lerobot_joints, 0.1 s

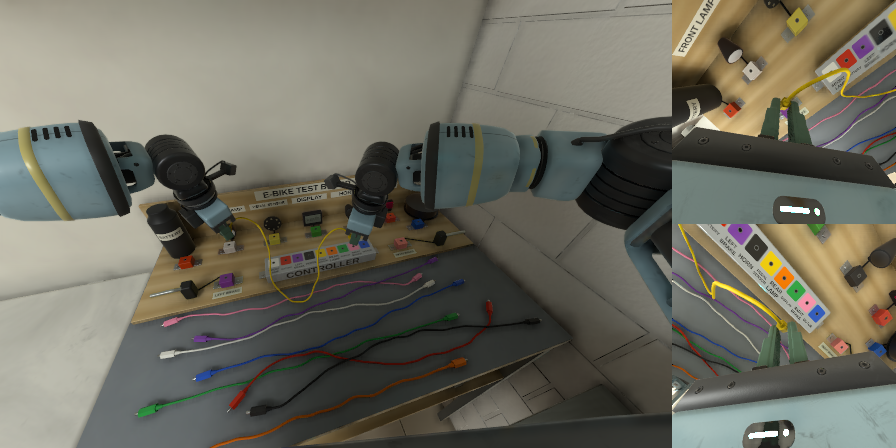R joints 120 25 -108 94 93 -67 -1, 530 -81 147, 22 11 -97, 92 -36 17, 12. L joints 124 41 -113 95 93 -70 9, 554 232 161, 25 -1 -97, -67 -72 -16, 12. Torso joints 490. Base. Head -4 40. Camera 135 -6 523, 76 -5 -64, -7 -100 0
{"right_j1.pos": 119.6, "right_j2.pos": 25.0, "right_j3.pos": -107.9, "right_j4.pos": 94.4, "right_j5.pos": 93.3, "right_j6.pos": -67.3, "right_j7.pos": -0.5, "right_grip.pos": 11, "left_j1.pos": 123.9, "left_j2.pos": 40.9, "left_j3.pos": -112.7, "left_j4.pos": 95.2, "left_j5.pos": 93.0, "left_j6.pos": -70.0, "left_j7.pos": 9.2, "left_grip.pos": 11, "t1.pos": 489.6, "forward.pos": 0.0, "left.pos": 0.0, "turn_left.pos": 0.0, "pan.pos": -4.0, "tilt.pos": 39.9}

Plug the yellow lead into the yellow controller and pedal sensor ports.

{"right_j1.pos": 116.9, "right_j2.pos": 24.5, "right_j3.pos": -106.6, "right_j4.pos": 92.9, "right_j5.pos": 91.7, "right_j6.pos": -59.8, "right_j7.pos": 4.1, "right_grip.pos": 0, "left_j1.pos": 121.2, "left_j2.pos": 38.1, "left_j3.pos": -111.6, "left_j4.pos": 90.2, "left_j5.pos": 91.9, "left_j6.pos": -61.8, "left_j7.pos": 12.7, "left_grip.pos": 0, "t1.pos": 489.6, "forward.pos": -0.1, "left.pos": 0.0, "turn_left.pos": 0.0, "pan.pos": -4.1, "tilt.pos": 39.8}
